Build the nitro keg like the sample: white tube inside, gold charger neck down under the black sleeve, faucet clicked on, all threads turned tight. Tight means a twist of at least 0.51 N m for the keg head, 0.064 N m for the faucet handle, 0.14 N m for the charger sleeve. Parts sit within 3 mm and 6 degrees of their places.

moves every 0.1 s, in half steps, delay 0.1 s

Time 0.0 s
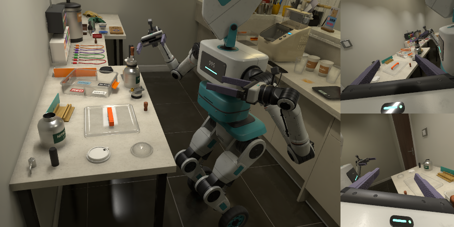C530 R475604604497507400409541506128e520661672 L545598490417507555556512582128e638657468

hold
R500496500 L500496500
R500486500e500486500 L500486500e500486500
R500472500e501472498 L500472500e501472503
R500460500e500460500 L500462500e499460502
R500452500e497454503 L500452500e500454496
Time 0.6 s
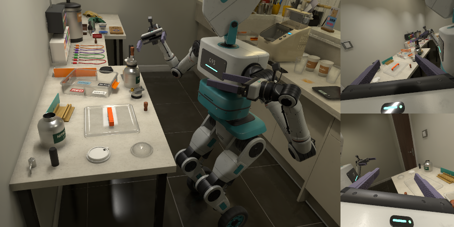C530 R475598604497507400409541506128e520656673 L545592490417507555556512582128e638651468

R500450500e496452505 L500448500e499450493
R500452500e497454503 L500452500e500454496
R500456500e500458500 L500458500e500458500
R500460500e501460498 L500460500e499460502
R500462500e501460498 L500460500e499460502
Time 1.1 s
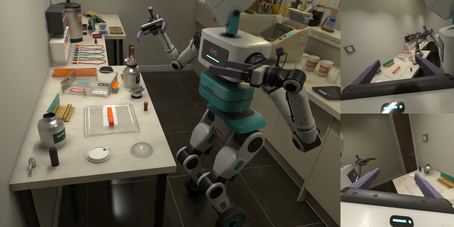C530 R475585604497507400409541506128e519643673 L545579490417507555556512582128e637639467

R500460500e500460500 L500458500e500460500
R500460500e500460500 L500460500e500460500
R500460500e500460500 L500462500e499462502
R500460500e500460500 L500462500e499462502
R500460500e500460500 L500460500e500460500
